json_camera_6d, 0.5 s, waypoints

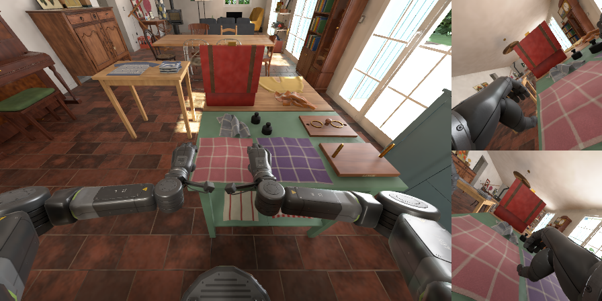R 98 35 598, -1 8 100, 1 -100 8, 41, tips 15 20 124, 21 75 125, 4 78 125, -12 78 122, -27 80 109. L -127 31 604, 3 8 100, -2 100 -8, 46, tips 15 -16 124, 21 -77 126, 4 -77 125, -12 -78 122, -27 -80 109. Base. Head 0 40. Camera 527, 0 -70 -71
{"right": {"position": [0.098, 0.035, 0.598], "rotation": [-1.000, -0.008, -0.005, 0.008, -0.997, 0.080], "gripper": 0.041, "thumb": [0.015, 0.020, 0.124], "index": [0.021, 0.075, 0.125], "middle": [0.004, 0.078, 0.125], "ring": [-0.012, 0.078, 0.122], "little": [-0.027, 0.080, 0.109]}, "left": {"position": [-0.127, 0.031, 0.604], "rotation": [0.999, 0.015, -0.029, -0.017, 0.997, -0.081], "gripper": 0.046, "thumb": [0.015, -0.016, 0.124], "index": [0.021, -0.077, 0.126], "middle": [0.004, -0.077, 0.125], "ring": [-0.012, -0.078, 0.122], "little": [-0.027, -0.080, 0.109]}, "base": [0.000, 0.000, 0.000], "head": [-0.001, 0.699]}

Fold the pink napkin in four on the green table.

{"right": {"position": [0.098, 0.040, 0.600], "rotation": [-1.000, -0.007, -0.004, 0.007, -0.997, 0.080], "gripper": 0.045, "thumb": [0.015, 0.017, 0.124], "index": [0.021, 0.077, 0.125], "middle": [0.004, 0.076, 0.125], "ring": [-0.012, 0.078, 0.122], "little": [-0.027, 0.079, 0.109]}, "left": {"position": [-0.127, 0.034, 0.606], "rotation": [0.999, 0.015, -0.029, -0.017, 0.997, -0.082], "gripper": 0.045, "thumb": [0.015, -0.016, 0.124], "index": [0.021, -0.076, 0.126], "middle": [0.004, -0.077, 0.125], "ring": [-0.012, -0.077, 0.122], "little": [-0.027, -0.079, 0.109]}, "base": [0.000, 0.000, 0.000], "head": [-0.001, 0.699]}
